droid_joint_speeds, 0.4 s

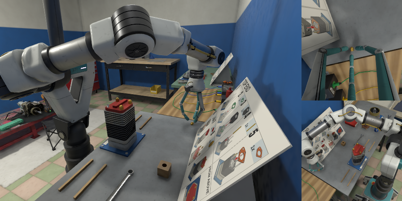R joints 117 -13 -119 60 -55 74 109, 534 236 37, 0 -1 -100, -69 72 0, 28, tips 0 -20 200, 17 10 200, -18 10 200. Torso joints 260. Camera 612 -451 392, -37 86 -36, 92 39 -2

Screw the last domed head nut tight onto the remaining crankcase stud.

[0.03, 0.00, -0.09, 0.04, 0.07, -0.07, 1.40, 0.84, 0.000, 0.000, 0.000, 0.000, 0.000, 0.000, 0.000, 0.000, 0.000, 0.001]
